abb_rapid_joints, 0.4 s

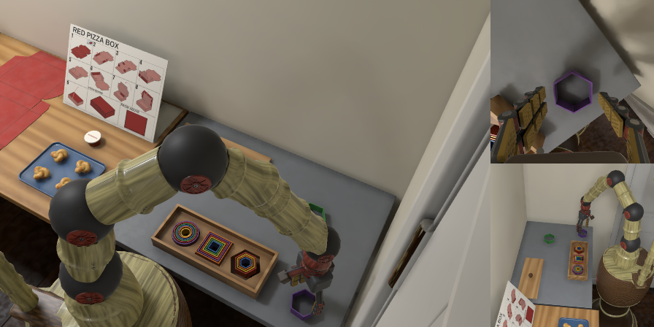R joints 62 11 40 98 0 33 -15, 262 -435 70, -1 1 -100, -74 -68 0, 82. Torso joints 266. Base. Camera -272 -452 1253, 59 21 -78, 34 -94 0
MoveAbsJ [62.0,10.5,39.7,97.8,-0.2,32.5,-14.5], vmax, fine, tool0;
g_MoveTo 82.3;
Set_torso [265.6];
Set_base [0.0,0.0,0.0];

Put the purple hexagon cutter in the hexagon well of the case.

MoveAbsJ [62.3,12.8,41.1,97.0,0.1,29.6,-14.6], vmax, fine, tool0;
Set_base [0.0,-0.1,0.0];
